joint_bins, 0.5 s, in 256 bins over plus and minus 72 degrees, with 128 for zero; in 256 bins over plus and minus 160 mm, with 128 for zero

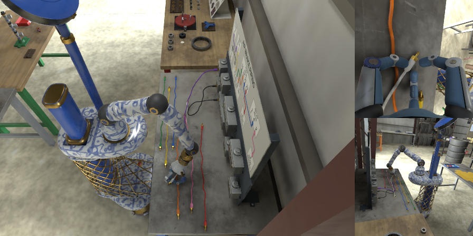R joints 13 53 -6 102 145 -53 30, 381 -241 11, -47 -40 -79, -86 40 31, 26, tips 0 -21 130, 18 10 132, -19 11 133. Torso joints 573. Base. Camera 475 -745 1305, -4 59 -81, 100 3 -3

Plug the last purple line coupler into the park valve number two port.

137 112 134 143 126 144 115 55 128 130 129 128 128 128 128 128 128 128 128 128 128
